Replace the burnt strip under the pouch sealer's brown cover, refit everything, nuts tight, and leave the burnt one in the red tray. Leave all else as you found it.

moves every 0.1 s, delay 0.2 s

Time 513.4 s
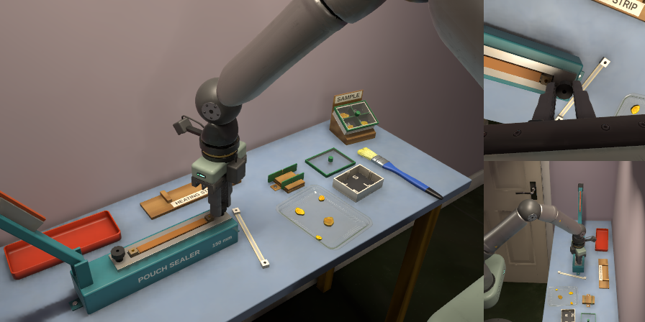C535 R491653427500600500543500590022e554533404

R501500500500442500500
R501500500500442500500
R501500501500442500500
R501500501500442500500
R501500501500442500500
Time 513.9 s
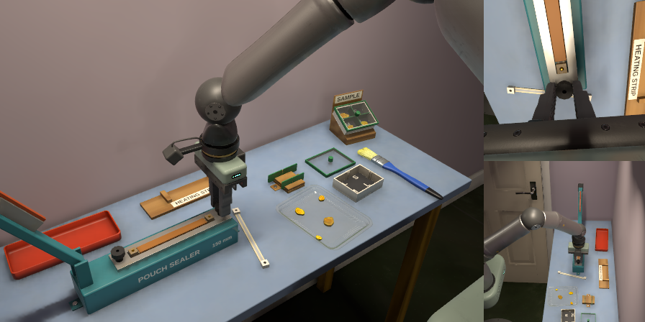C535 R491653427500600500438500579022e559536414

R501500501500442500500
R500500501500442500500
R500500501500442500500e510514518
R500500501500443500500
R500500501500449500500
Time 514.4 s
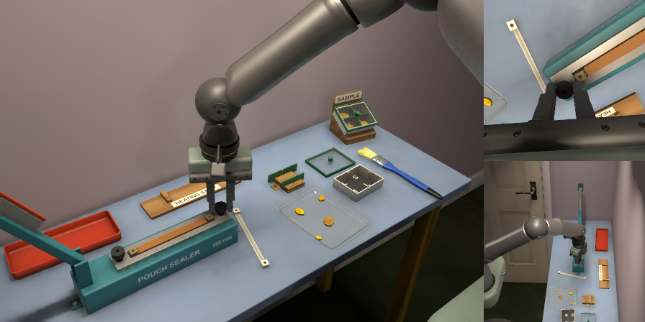C535 R491653427500600500402500479022e565542423

R500500501500458500510
R500500501500476500509
R500500500500492500500
hold
R500500499500503500500
